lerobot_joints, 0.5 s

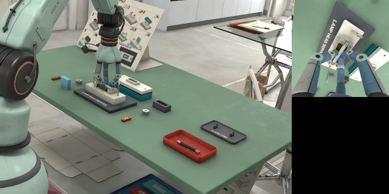R joints -22 32 95 -6 45 28, 471 199 42, 0 -1 -100, 100 -2 0, 8, tips 0 -15 147, 8 7 145, -8 7 145. Torso joints 230. Base. Camera -503 -867 629, 68 61 -40, 70 -71 10
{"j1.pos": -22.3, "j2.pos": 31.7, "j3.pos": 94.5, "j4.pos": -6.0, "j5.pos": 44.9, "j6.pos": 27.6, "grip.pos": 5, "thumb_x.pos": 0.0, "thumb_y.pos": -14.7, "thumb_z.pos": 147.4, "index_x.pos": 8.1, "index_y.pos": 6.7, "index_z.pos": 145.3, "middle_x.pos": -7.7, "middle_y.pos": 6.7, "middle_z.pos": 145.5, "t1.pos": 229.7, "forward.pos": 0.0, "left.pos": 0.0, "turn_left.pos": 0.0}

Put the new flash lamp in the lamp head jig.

{"j1.pos": -22.3, "j2.pos": 32.1, "j3.pos": 94.6, "j4.pos": -6.1, "j5.pos": 44.4, "j6.pos": 27.6, "grip.pos": 0, "thumb_x.pos": 0.0, "thumb_y.pos": -11.7, "thumb_z.pos": 145.4, "index_x.pos": 8.1, "index_y.pos": 4.7, "index_z.pos": 144.3, "middle_x.pos": -8.6, "middle_y.pos": 4.7, "middle_z.pos": 144.5, "t1.pos": 229.8, "forward.pos": -0.1, "left.pos": -0.2, "turn_left.pos": 0.0}
